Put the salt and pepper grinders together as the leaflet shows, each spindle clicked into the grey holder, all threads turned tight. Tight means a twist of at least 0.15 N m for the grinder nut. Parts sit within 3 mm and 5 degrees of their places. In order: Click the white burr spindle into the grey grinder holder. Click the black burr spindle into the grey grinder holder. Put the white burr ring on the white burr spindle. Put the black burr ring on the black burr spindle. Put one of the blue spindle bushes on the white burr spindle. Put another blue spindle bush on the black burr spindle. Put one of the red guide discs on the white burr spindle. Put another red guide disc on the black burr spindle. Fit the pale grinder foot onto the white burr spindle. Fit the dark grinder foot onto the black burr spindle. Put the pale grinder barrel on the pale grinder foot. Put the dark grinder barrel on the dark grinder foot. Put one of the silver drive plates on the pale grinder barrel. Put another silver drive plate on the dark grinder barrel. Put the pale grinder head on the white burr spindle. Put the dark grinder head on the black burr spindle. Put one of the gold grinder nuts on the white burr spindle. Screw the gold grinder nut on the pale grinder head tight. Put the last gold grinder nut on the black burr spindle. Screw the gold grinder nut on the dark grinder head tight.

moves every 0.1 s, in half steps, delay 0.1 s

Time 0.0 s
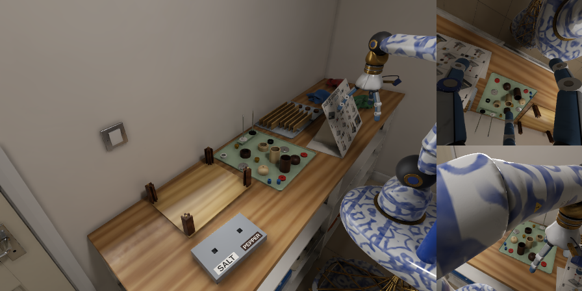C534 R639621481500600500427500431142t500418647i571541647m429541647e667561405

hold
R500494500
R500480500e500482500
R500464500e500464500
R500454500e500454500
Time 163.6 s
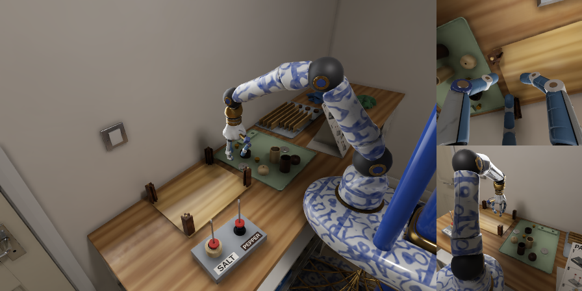C534 R511658469500600500400500508045t500470647i526515647m474515647e572565426

R529536606500538500500
R528540604500538500500
R528542604503536500500
R529544603503536500500
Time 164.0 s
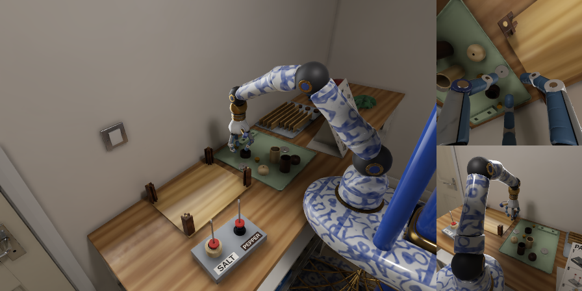C534 R517667491500600499406501534045t500470647i526515647m474515647e566571437

R528548601503536500500
R526554598501538502500
R524556592501536502500
R523550578501530502500
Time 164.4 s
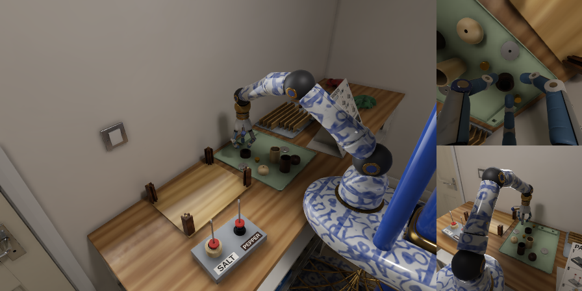C534 R522676510500600499417500556045t500470647i526515647m474515647e563579447

R517542560503524500500e487544537
R509524533503514500500e490526517
hold
R501498502500500500500
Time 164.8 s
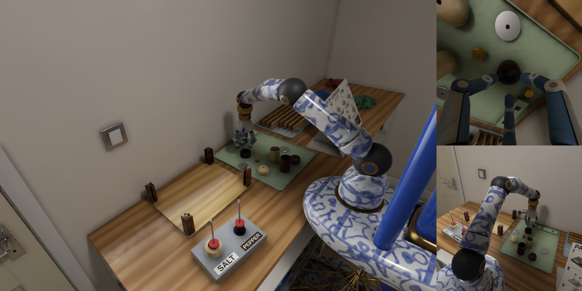C534 R524683520500600500426500567045t500470647i526515647m474515647e561589456

hold
R500500500
hold
hold
R502520499
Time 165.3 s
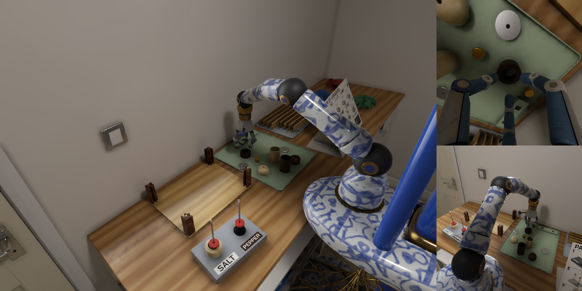C534 R524683520500600500426500567045t500470647i526515647m474515647e561589456

R503538500
R501544502
R500534500
R499518498
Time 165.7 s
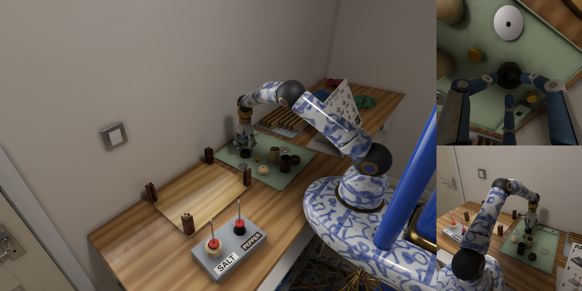C534 R525690520500600500426500567045t500470647i526515647m474515647e559592457

R502506499
hold
hold
hold
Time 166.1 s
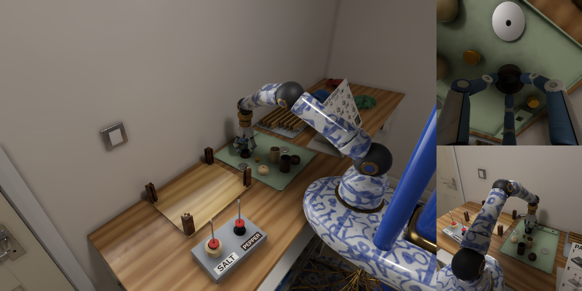C534 R525692520500600500426500567045t500470647i526515647m474515647e559592458

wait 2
R500496500t500505500i495497500m505497500
R500494500
Rt500505500
Rt500505500i495497500m505497500
Rt500505500i495497500m505497500
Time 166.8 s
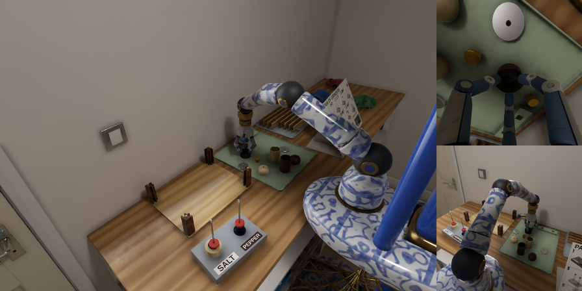C534 R525691520500600500426500567035t500474647i522513647m478513647e559592457

Rt500505500m505497500
R500500500t500505500i495497500m505497500
Rt500505500i494497499m505497499
Rt500501500i498499499m503499499
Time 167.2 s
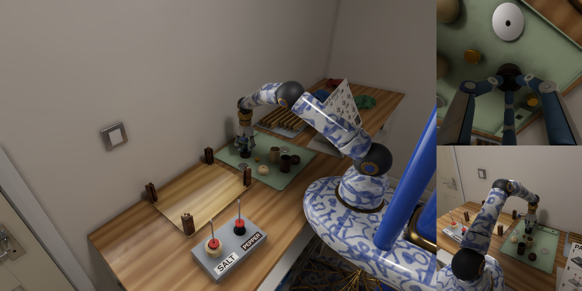C534 R525691520500600500426500567026t500480647i519511647m482510647e559592457

Rt500510495i486492492m514492492
Rt500519490i475486484m525486484
Rt500526484i467481476m533481475
Rt500526485m533481476
R500498497
R500478490500502500500
R498452477500504500500
R494434452500508500500
